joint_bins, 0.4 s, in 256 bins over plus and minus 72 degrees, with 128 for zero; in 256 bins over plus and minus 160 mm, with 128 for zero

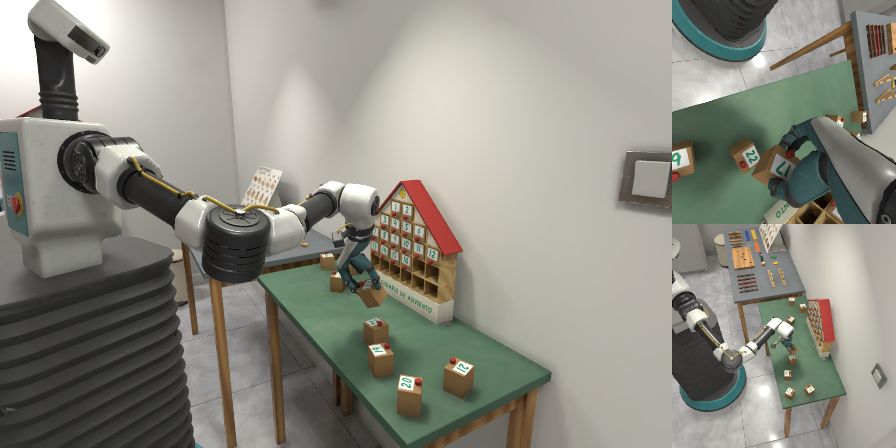R joints 6 71 104 80 -78 -85, 431 -503 140, 31 -41 -86, 4 90 -42, 36, tips 15 21 124, 23 73 126, 6 72 125, -10 41 58, -21 40 52. Torso joints 284. Base. Camera -272 -952 506, 77 59 -24, 61 -79 -2

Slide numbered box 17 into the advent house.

136 101 130 79 119 97 57 128 128 128 128 128 128 128 128 128 127 129 127 127 129 127 128 128 128 128
